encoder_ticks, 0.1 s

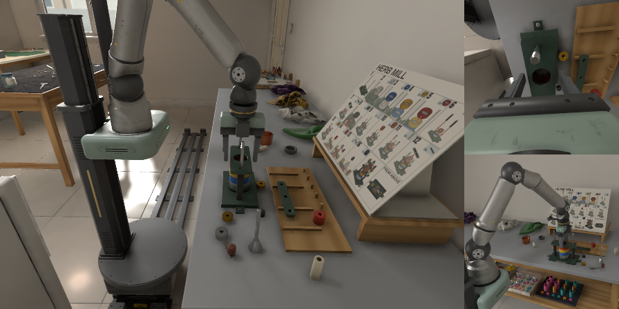R joints 49 27 16 108 -10 47 63, 435 -284 912, 0 0 -100, 100 -1 0, 68. Torso joints 484. Base. Camera 398 -891 1240, 2 88 -47, 100 -1 3
2604,2356,2234,3276,1933,2577,2767,68,484,0,0,2048

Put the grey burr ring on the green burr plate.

2605,2334,2237,3267,1943,2606,2761,68,484,0,0,2048
